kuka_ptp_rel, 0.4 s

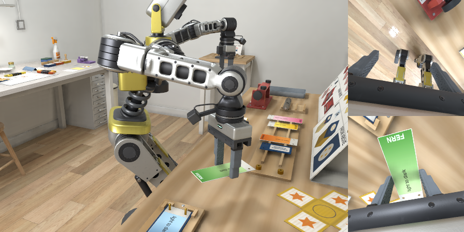R joints 71 130 -82 103 -80 80 -41, 132 -610 82, 1 0 -100, -25 97 0, 55. L joints 105 44 -87 115 -75 98 -108, 375 150 167, 0 0 -100, 0 -100 0, 110. Torso joints 321. Base. Camera -98 -1232 435, 15 93 -33, 99 -16 1

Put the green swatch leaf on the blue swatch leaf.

R: PTP_REL {A1 3.61, A2 3.72, A3 -3.97, A4 -10.63, A5 0.18, A6 1.99, A7 -30.75}
R: GRIP(49.4)
